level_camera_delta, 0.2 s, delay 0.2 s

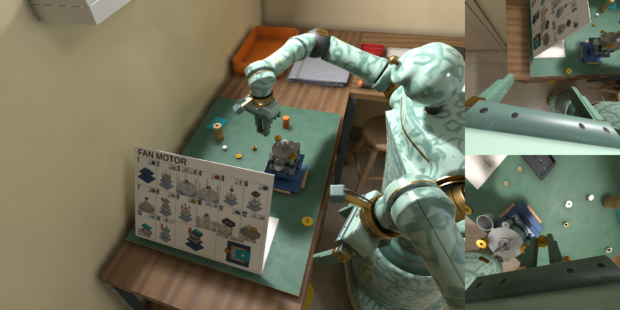R 24 718 799, 0 100 0, -71 0 70, 19. L 140 593 334, -41 86 30, 58 -1 81, 110. Base. Camera 1728, -8 72 69, 99 11 0

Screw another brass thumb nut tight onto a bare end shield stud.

R532469487500405499481 L500500500 B500500500
